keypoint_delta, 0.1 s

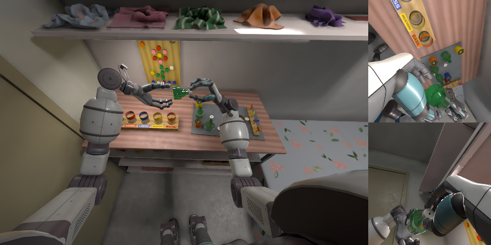R 43 408 507, -99 0 -15, -6 -93 37, 20, tips 22 38 152, 33 80 154, 8 79 154. L -83 407 488, 99 0 14, 0 -100 0, 79, tips 22 -8 153, 33 -108 155, 9 -108 154. Base. Head -8 53. Camera 746, 0 80 61, 100 0 0

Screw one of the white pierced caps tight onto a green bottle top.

R500500500500486506501514495t502519494i498488496m500492497 L528500503498493503500502503t500500500i500500500m500500500 B500500500
